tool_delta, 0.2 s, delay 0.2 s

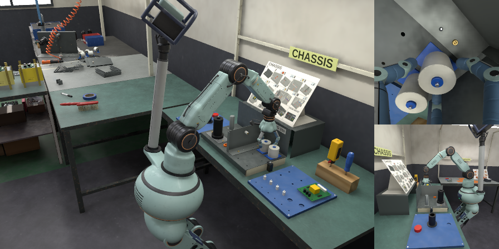R 450 881 1511, 1 100 0, 77 -1 63, 70, tips 0 -43 146, 37 22 146, -37 22 146. Base. Camera 961, 0 45 89, 100 0 0

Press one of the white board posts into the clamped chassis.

R500500483500500500501t500500500i501500500m499501500 B500500500
